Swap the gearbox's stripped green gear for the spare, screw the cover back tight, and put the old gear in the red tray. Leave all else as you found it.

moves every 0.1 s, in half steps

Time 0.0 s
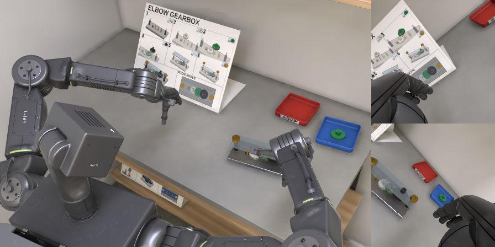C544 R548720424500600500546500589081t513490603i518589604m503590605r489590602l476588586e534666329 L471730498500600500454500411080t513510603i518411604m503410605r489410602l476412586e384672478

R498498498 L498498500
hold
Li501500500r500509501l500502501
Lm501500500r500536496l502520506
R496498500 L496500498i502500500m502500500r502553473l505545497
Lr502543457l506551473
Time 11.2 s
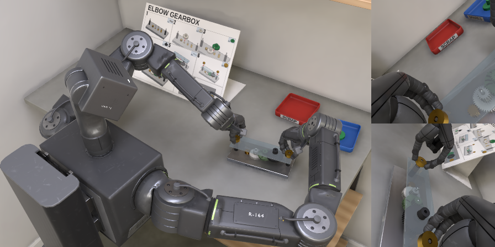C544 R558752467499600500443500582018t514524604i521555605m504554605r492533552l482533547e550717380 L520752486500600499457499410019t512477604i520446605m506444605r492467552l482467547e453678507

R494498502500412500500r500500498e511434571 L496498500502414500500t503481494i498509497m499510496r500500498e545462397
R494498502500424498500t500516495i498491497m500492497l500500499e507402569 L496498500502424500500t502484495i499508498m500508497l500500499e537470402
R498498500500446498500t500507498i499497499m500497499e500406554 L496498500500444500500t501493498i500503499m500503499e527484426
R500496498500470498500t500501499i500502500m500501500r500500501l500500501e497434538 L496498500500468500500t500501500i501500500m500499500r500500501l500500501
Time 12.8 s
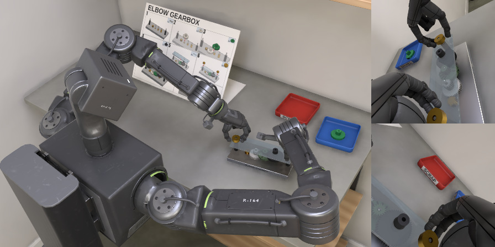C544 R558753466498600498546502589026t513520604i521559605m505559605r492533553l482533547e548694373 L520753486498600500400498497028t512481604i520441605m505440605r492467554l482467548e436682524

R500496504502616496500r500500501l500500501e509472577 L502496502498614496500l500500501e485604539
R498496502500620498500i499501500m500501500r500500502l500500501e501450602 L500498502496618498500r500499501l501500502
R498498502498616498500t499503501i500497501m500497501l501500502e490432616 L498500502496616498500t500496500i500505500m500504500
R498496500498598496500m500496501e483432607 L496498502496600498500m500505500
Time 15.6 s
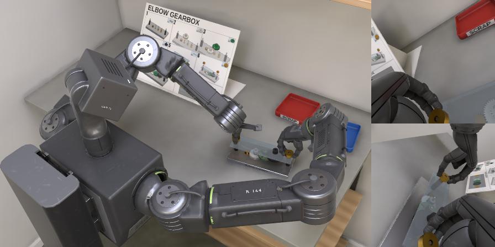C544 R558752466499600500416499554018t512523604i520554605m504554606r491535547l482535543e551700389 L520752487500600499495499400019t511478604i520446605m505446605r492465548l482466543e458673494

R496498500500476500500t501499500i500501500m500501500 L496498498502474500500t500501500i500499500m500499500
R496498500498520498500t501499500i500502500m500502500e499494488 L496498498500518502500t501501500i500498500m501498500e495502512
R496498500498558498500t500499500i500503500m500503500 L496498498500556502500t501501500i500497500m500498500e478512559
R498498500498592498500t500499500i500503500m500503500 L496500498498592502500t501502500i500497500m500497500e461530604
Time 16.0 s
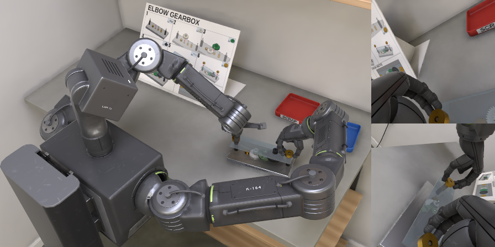C544 R558752467500600500417500555023t513520605i520556605m504556606r492534548l481534544e551699389 L520752487499600500494500400023t512480604i520443605m506444605r492465548l482466543e458672493

R498498500500614500500t500497500i500503500m499503500 L496500500498614500500m500498500e444542623
R498498500502624500500t500498500i500503500m500503500r500500501l501500501 L498498500498624498500t500501500m500498500r500501502l500501502
R496496500502624500500t500499500r500500503l500500502 L496498500500624498500i500499500r500501505l500501504
R496496500504622500500m501501500r500499503l500499502 L496498500500622498500t501500500
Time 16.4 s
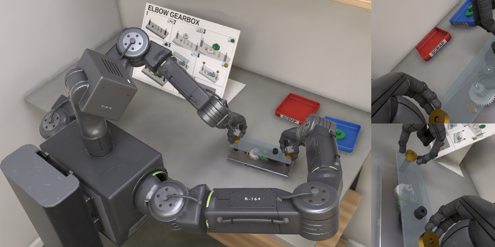C544 R558753467500600498466502594028t513518605i520559605m504559606r492534549l482534544e548696374 L520752487499600500435499424027t512481604i520441605m506441605r492465549l482467544e448677512

R496496500502620500500l500500502e492490473 L496498498498620498500
R496496502502620498500t500501500m501500500r500500504 L498498500498622500500r500500502l500500501
R498496504502622498500l501500501 L498498502498622500500l500500501
R500494504502620496500l500500501 L498498502498620498500r500500502l500500501
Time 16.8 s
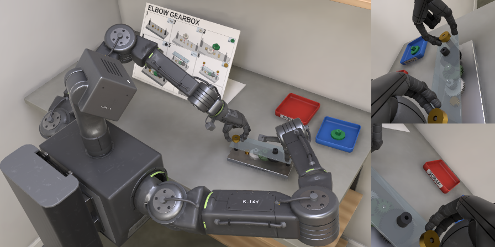C544 R558753466498600498548502588028t513519605i520560606m505560606r492533554l482533547e547694372 L520752486498600501400498499028t513481604i520441605m506441605r492466553l482467548e437681523

R500496502502618496500l500500501 L500496502496616496500l500500501e479590543
R498496502500618496500r500501501l500500501e508470589 L500498502496616498500r500500502l501500501e496624536
R496498502500620498500t500503500i500497500m500497500l501499503e499444610 L498500502496620500500t500499500i500501500m500502500l501500502
R498496500498606498500t500506500i500494500m500494500e487428611 L496500500494606500500t500496500i500504500m500504500
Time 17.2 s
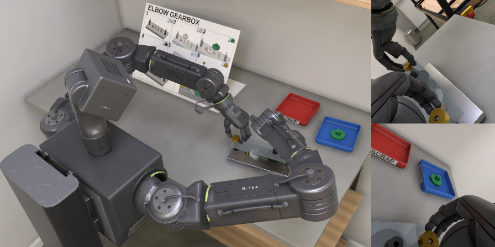C544 R558753467498600501595502532027t513520605i520559606m505559606r492534555l482533548e549689386 L520752487499600502425498566027t513481604i520441605m506441605r492466555l482467549e435698529

R498496500498584496500t500506500e475422599 L496498496494584498500m500504500
R498494498498552498500t500505500i500494500m500499500 L496496496496552498500t500496500i500504500m499500500
R498494498498526498500t500504499i499497500m500497499 Lt500501500i499500500m499500500
R498496498t502512496i499494498m500493497r500500499l500501499e495490516 L498498498t500494499i499503499m500504499r500500499l500500499
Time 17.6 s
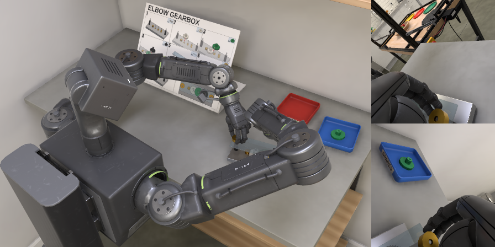C544 R558752467499600501600501494021t512523605i521555606m505556606r492534555l482532550e546679398 L520752487500600499456501590023t513479604i520444605m505443605r492466556l482467550e440706527

Rt503520493i498490496m500489495r500500497l500500498 Lt501486496i499506498m500508497r500500497l500500498
Rt502516495i498492497m500492497 Lt501488497i500505499m500505498
Rt502516495l501500498 Lt501488497i500505499m500505498l501500498
Rr500500498l501501498 Lt501487496r500500498l501500498
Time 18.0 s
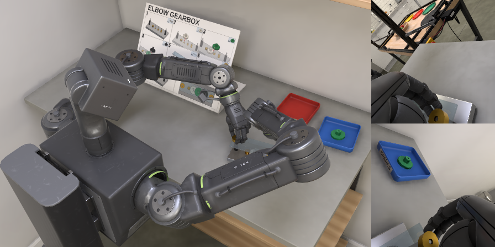C544 R558752467499600500600501493019t513524605i520555605m505555605r492534553l482533548e545678399 L520752487500600499456501590020t513477604i520445605m505445605r492466553l482467548e440706527

Rt502517495i499491497r500500498 Lt501485496i499507498m500507498r500500498
R498496498m500492497r500500498l500500498 Lr500500498l500500498
R498494498r500500498l500500498 Lr500500498l500500498
Rt502518494r500500498 Lt502484495r500500498
Rr500500498l500500498 Lm499507497r500500498l500500498
Rt502521493i498490497m499491496r500501498l500501498 Lt502483495i499507498m499508497r499500498
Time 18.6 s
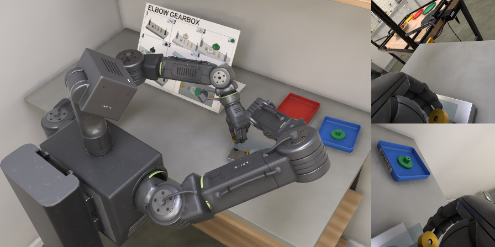C544 R558752467499600500600501493018t513524605i521554605m505555605r492534549l482533545e545678399 L520752487500600499456501590019t513477604i520445605m505445605r492466550l482467545e440706527

Rt503522492i498489497m499490496 Lr499499498l500499499
Ll500499499
R498496498500480500500r500501499l500501499e499492488 L498498500502480500500t502482494i499508498
R498496498500438500500 L498498500502440500500r500499499l500499499
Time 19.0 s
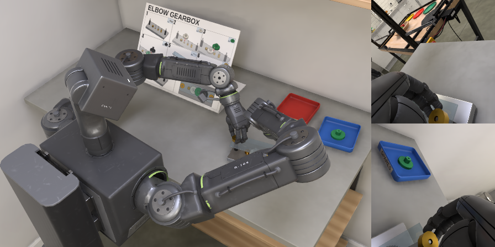C544 R558752467499600500600501494018t513524605i521554606m505554605r492535548l482534543e545678398 L520752487500600499455501589019t513477604i520445605m505446605r491465548l482466543e440705527

R496496498500402500500e512532409 L498498500502404500500t502481494m500508497
R496496498502386500500e518572385 L498498498500386500500i498510497m500509497r500499499
R498496498502384500500t500521493i497488496r499501500e514588387 L498498498498384498500t501481494
R498496498502384500500e505582402 L496498498498386498500i498509497r500499500e503418478
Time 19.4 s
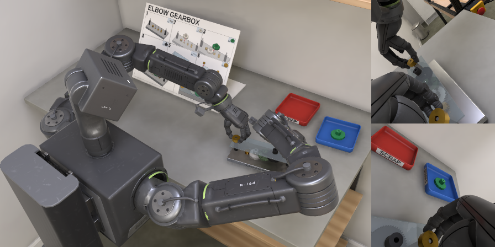C544 R558752466499600499582501557018t514525604i520555606m504555605r492536547l482535542e548687380 L520752487499600501410499543018t514477604i520446605m505447605r491464547l482465543e434691529

R498496498502384498500 L496498500498386498500
R498496498504380500500 L496500500498382500500
R498496498504378500500 L498498500500376498500
R498496498504376500500t499519493 L498498500502374498500e568482442
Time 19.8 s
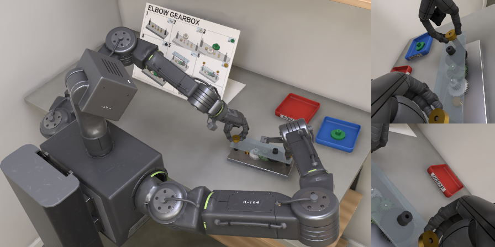C544 R558752466499600498523502597018t514525605i520556606m504555605r491536547l482535542e547695371 L520752487499600499404499472018t513476604i520445605m505446605r492464547l482465543e439683523

R498496498504374500500 L498498500502372500500e577470421
R498496500504374502500 L498498500502372500500e580476411
R496496500504372502500 L498500500502372502500e577470397
R496496500502372502500 L496500500502374502500e572458375
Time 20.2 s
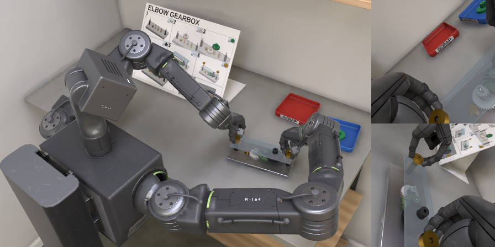C544 R558752466500600499448501585018t513526604i520556606m504556606r491536547l482535542e550699378 L520752487500600499452499412018t513477604i520446605m505446605r492464547l482465543e452678509

R496496500502378502500t499514496i499489497m501491497 L496498500502380502500t501484495i499506498m500506497e563454360
R496496500502414502500t500505499i500496499m500497499e505500580 L496498500502412500500t500494499i500502500m500502500e543470389
Rt501500500i500501500m500500499 L496498498502454500500t501500500i500499500m500499500
R496496500500504500500t502499500i499502500m500501500 L496498498500502502500t501501500i500498500m500498500e502500494
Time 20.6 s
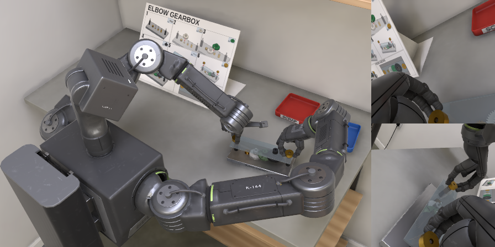C544 R558752466499600501410499543020t512524605i520556606m504557606r491536547l482535542e551699392 L520752487501600500507500400020t512479605i520446605m505446605r492464547l482465543e460671489

R496496500498540500500t501499500i499503500m500502500 L494500498500540502500t501501500i500497500m500498500e488508537
R496496500498578498500t501498500i500503500m500502500 L494500498500578502500t501501500i500497500m500498500e468522584
R496498500498606498500t501497500i500504500m500504500 L496500498500606500500t500502500m500498500e450542619
R496498500500622500500 L498498500498620498500m500497500r500500501l500501501
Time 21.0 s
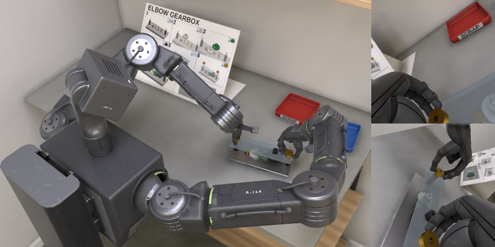C544 R558752466500600499434501575026t513522605i519560606m504560606r491536547l482535542e550698382 L520752487499600500467500405025t513480605i520442605m505443605r492464547l482465543e455674502

R496496500502626500500t500497500m500501500r500500501l500500501e483478425 L498498500498624498500t500501500i500499500r500500503e431532604
R496496500504624500500i500499500m500499500r500498503l500499503 L496498500498622498500i500499500r500501504l500501504
R494496500504620500500i500498499m501498499r501497504l501497503e488486463 L496498500500620500500
R494496502502620500500r500499504l500499503e497502488 L496498500500622500500r500501502
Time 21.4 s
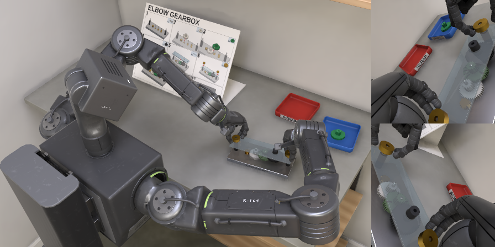C544 R558752466500600498496502600029t513519605i519561606m504561606r491535549l482534544e547694371 L520752487499600500416499446028t513481605i520441605m505441605r492465550l482466545e443679518

R496496502502622500500t499500500r500500503 L496500500498624500500i500499501m501500500r500502503l501501503
R498496504502622498500r500501503l500500502 L498500502496622498500r500502503
R498496504502618496500r500500502 L500496502496616498500r500501503l501501502
R498496502500618496500e509466583 L502496502496614496500l500500501e489610537
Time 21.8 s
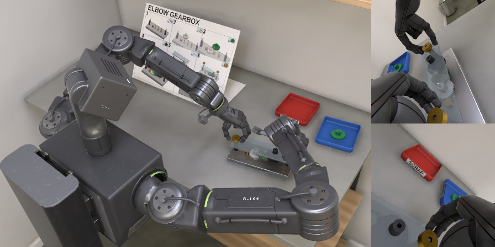C544 R558752466498600499571502570029t513519605i519560605m505560605r492535554l482533547e548693375 L520752487498600501404498528028t513482605i520440606m506441605r492467554l482467549e435685526

R498498502500620498500r500500501l500500501e501444606 L500498502496620498500l500500501
R498496502498612496500t500506500i501496500m500495500r500499502l501500502e488424615 L498500502496614498500t500494500i500507500m500505500
R498494500498594496500e479426607 L496498498496596500500
R498494498498566496500t500506500i500496500m500495500e479444579 L496498496496564500500i499507499m500505500
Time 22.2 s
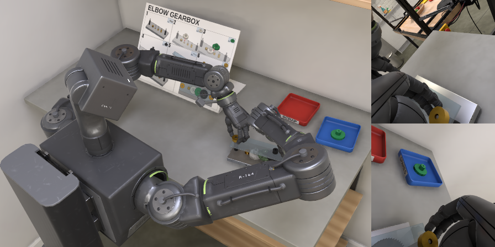C544 R558752467499600501600501509022t512522605i520557605m505556605r492534555l482533549e547682393 L520752487500600500443499583022t513478605i521443606m506444605r492467555l482467550e438703528

R498496498498536498500t500500499i500496500m500495500l500500501 L496498496498534500500t499500500i499504499m500501500
Rt501506498i499499499m500498499 L496498498t500492498i499507498m500503499
Rt502515496i499495499m500496498r500500498l500500499 Lt501483494i499509497m499506497r500500498l500500498
Rt502518495i499494498m500495497l500500498 Lt502477492i498512496m499509496l501500498
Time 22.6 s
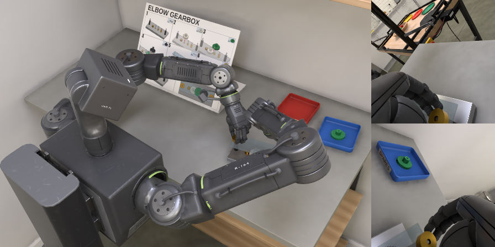C544 R558752466499600500600501493020t512523604i520556605m505555605r492533555l482533550e546679398 L520752487500600500457500590019t513477604i520446606m505445605r492467555l482467549e440705527

Rr500500497l501500498 Lt502479492r500500497
R498496500500476500500t503517495i499493498m500493497l501500498e497490486 L498498500500476500500t502479493m500509496l501499498
R500498500500434500500t503515496m500494498r500500498l501500498 L498498500502434500500r500500498
R498498500502400500500t503518494m499493497r500500498l500500498e512534407 L498498500502400500500r500500498l500500498
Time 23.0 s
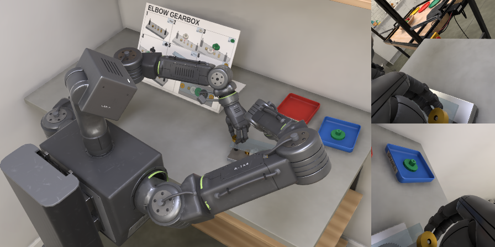C544 R558752466499600500600501509019t512524605i520556605m505554605r492533552l483533547e545678395 L520752487499600500443499582018t513476604i520446606m505445605r492467552l483467547e438703528

R498498500502386500500t503520494i499492498m499492497r500500498l500500498e520576387 L498496500500386498500
R498498500502384500500t502521492i499490497r500500498l500500498e513586391 L498498500498384498500r500500498l500500498
R500498500502386498500t502520493m500491496r500500498e504580408 L496498500498386498500e501424480
R500498500502384498500r500500498l500501498 L496498500498386498500
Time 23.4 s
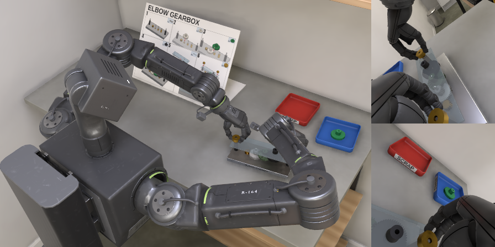C544 R558752466499600499576502565018t513525604i520556605m504555605r492533550l482533545e548691376 L520752487499600501406499533018t513476604i520446605m505446604r492467550l482467545e434687527

R498498500502382500500r500501498 L498498502500380498500m500509497r500499498l500499499
R498496502502378500500 L498498502500376498500
R498498502504376500500 L498498502502374498500e568480440
R498498502504374500500 L498498500502374500500e576464419
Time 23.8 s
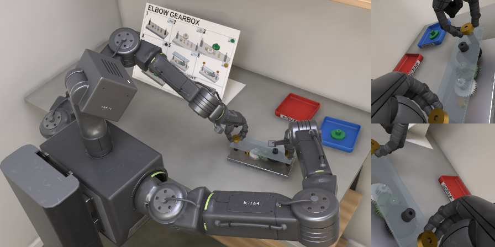C544 R558752466500600498502502600018t513525604i520556605m504555604r492534548l482534543e548696371 L520752487499600499412499452018t513476604i520446605m505446605r492466548l482466544e442683520

R496498502504374502500 L498498502502372500500
R494498502502372502500t500519493i498489497m501491497r500501499l500501499 L496498502502372500500r499499499l500499499e575466395
R494498504502372502500e513510599 L496498502502374500500e571454372
R492496501502382502500t500513496i499492498m500493498 L496498500502382500500t501485495i499508498m500506498r500499500e561452360
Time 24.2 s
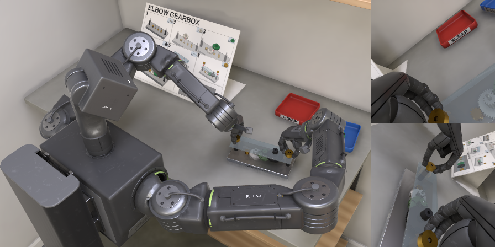C544 R559752467500600500430500572018t513525604i520557605m505555605r492535547l482535543e550699383 L520752487500600499472499404018t513477605i520447605m505446605r491465547l482465543e455676502

R492496501500418500500t501504499i500498499m499498499r500500501l500499501 L496496500502416500500t500495499i500502500m500501500r501500500l500501501e541472394
Rt501500500i500501500m499500499r500499501 L496496500500460500500t501500500i500499500m500499500r501501501
R494498500498506500500t501499500i500502500m500501500e498492498 L496498500500508500500t501501500i500498500m500498500
R494498500498544500500t501499500i500503500m500502500e498490466 L496500500500544500500t501501500i500497500m500498500e485508541
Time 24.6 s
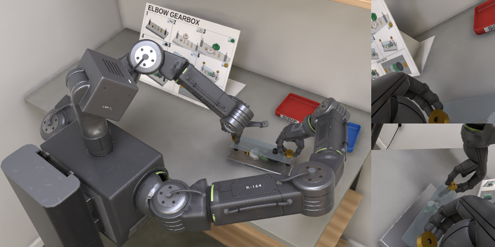C544 R558752467499600500411499545022t513522605i520557605m504556605r492534548l482534543e551699392 L520752487500600500505500400022t512479605i521445606m505445605r492466548l482466544e459671490

R496498498498582500500t501499499i500503500m500503500 L496500500500582502500t501501500i500497500m500497500e466526590
R498498498500608498500 L496500498498608500500t500503500i500496500e450548625
R498498500500622498500i500499500m500501500 L498498500498622498500t500502500
R496498500502626500500t500498500i500499500r500500501l500500501 L496498500498626498500m500499500r500500501l500500501e429530604
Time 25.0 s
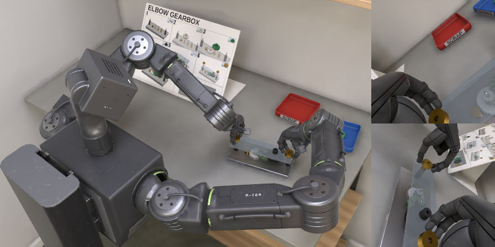C544 R559752466500600499451502587025t514521604i520560605m504558605r492534548l482534544e549696378 L520752487499600499449499414027t513482605i521441606m505442605r492466548l482466544e452676508

R496498500502624500500m501501500r500500503l500500503 L496498500500624498500i499499500m500499500r499500503l501501502
R494496500504620500500t499498500r500499503e488488463 L496498498500620498500t500499500r499501503l501501504
R494496502502620498500r499501504l501499504e497502486 L498498500498622498500m500499500r500500505
R496496502502622498500r500500504l501499503 L496500500498624500500r500500504l500500503
